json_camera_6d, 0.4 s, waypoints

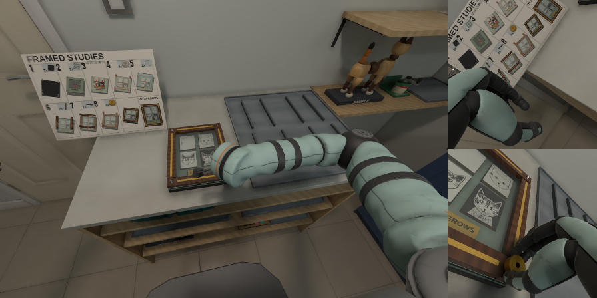R 14 68 539, -3 64 76, 14 -75 64, 19, tips 12 23 105, 20 53 106, 5 56 106. L -517 56 375, -2 64 77, -5 76 -64, 11, tips 13 -23 104, 13 -56 105, 6 -36 62. Base. Head -12 42. Camera 513, 3 -65 -76
{"right": {"position": [0.014, 0.068, 0.539], "rotation": [-0.990, -0.126, 0.067, 0.140, -0.754, 0.642], "gripper": 0.019, "thumb": [0.012, 0.023, 0.105], "index": [0.020, 0.053, 0.106], "middle": [0.005, 0.056, 0.106]}, "left": {"position": [-0.517, 0.056, 0.375], "rotation": [0.998, 0.055, -0.016, -0.052, 0.764, -0.643], "gripper": 0.011, "thumb": [0.013, -0.023, 0.104], "index": [0.013, -0.056, 0.105], "middle": [0.006, -0.036, 0.062]}, "base": [0.000, 0.000, 0.000], "head": [-0.201, 0.742]}

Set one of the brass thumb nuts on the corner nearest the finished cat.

{"right": {"position": [0.016, 0.061, 0.529], "rotation": [-0.990, -0.125, 0.061, 0.135, -0.754, 0.643], "gripper": 0.031, "thumb": [0.012, 0.016, 0.105], "index": [0.020, 0.062, 0.105], "middle": [0.005, 0.063, 0.105]}, "left": {"position": [-0.517, 0.056, 0.375], "rotation": [0.998, 0.056, -0.015, -0.052, 0.764, -0.644], "gripper": 0.010, "thumb": [0.013, -0.023, 0.104], "index": [0.013, -0.056, 0.105], "middle": [0.006, -0.036, 0.062]}, "base": [0.000, 0.000, 0.000], "head": [-0.201, 0.741]}
